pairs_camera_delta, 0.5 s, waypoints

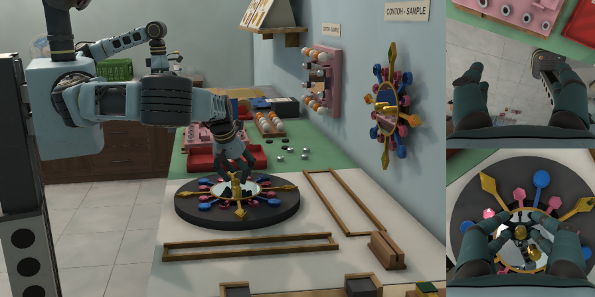R 39 72 1214, 25 76 60, 87 9 -48, 33, tips 19 -24 131, 19 25 131, -19 24 131, -19 -24 131. L -232 -219 1657, 4 96 29, 34 26 -91, 112, tips 19 66 131, 19 -66 131, -19 -66 131, -19 66 131. Base. Camera 488, -4 -96 -29

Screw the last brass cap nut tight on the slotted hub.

R: position x=-13 y=+1 z=+1 rotation rx=-2.2 ry=-60.0 rz=-17.5 grip=-11 thumb thumb_x=+0 thumb_y=+6 thumb_z=+0 index index_x=+0 index_y=-6 index_z=+0 middle middle_x=+0 middle_y=-5 middle_z=+0 ring ring_x=+0 ring_y=+4 ring_z=+0 | L: position x=+0 y=+0 z=+1 rotation rx=+0.1 ry=+0.0 rz=+0.0 | base forward=+0 left=+0 turn_left=+0.0
